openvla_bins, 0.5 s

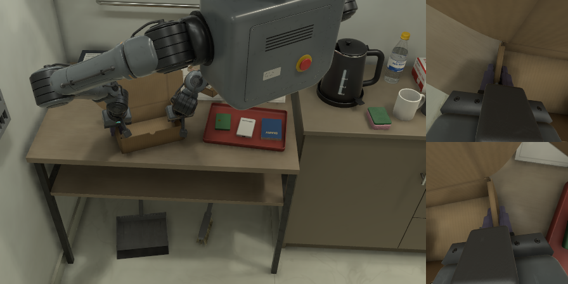R -141 -92 1809, -23 18 96, 94 -23 27, 13. L -353 -41 1752, -20 46 87, 94 -17 30, 18. Base. Camera 1202, 2 -73 -68

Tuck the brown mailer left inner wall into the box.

128 128 128 128 128 128 0 126 133 132 166 105 162 37 128 128 128
